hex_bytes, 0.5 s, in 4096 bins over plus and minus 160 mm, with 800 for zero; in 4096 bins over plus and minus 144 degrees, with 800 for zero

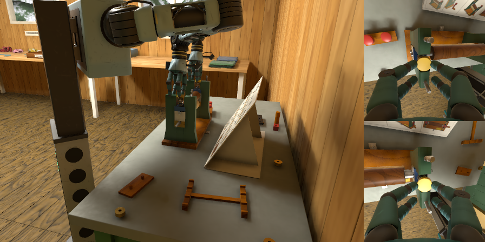R -21 260 992, -8 96 -26, -27 -27 -92, 23, tips 18 -19 131, 19 20 131, -19 23 131, -19 -23 131. L 66 259 1278, -8 96 -26, -27 -28 -92, 23, tips 18 19 131, 19 -20 131, -19 -22 130, -19 22 130. Base. Camera 481, 0 36 93, 100 -1 0

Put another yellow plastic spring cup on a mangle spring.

8018158568D4803800EE280080080080080080080080080080080080080080E8538D3802801EE2800800800800800800800800800800800800800800800
